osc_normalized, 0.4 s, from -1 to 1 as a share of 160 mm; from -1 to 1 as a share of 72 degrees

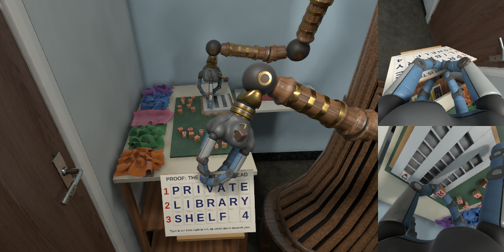R 584 -452 854, 13 -14 -98, 99 8 12, 19, tips 0 -19 179, 137 0 165, 0 19 179, -136 0 165. L 587 402 1028, 48 43 -76, 58 49 65, 4, tips 0 11 175, 11 0 175, -1 -12 176, -11 -1 175. Base. Camera 575 835 1484, 9 -83 -55, -100 -6 -8

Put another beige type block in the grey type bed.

[-0.004, 0.002, -0.044, 0.000, 0.000, 0.000, 0.96, 0.000, 0.000, 0.000, 0.000, 0.000, 0.000, 0.000, 0.000, 0.000, 0.000, 0.000, 0.000, 0.000, 0.000, 0.000, 0.000, 0.000, 0.000, 1.00, 0.000, 0.000, 0.000, 0.000, 0.000, 0.000, 0.000, 0.000, 0.000, 0.000, 0.000, 0.000, 0.000, 0.000, 0.000]
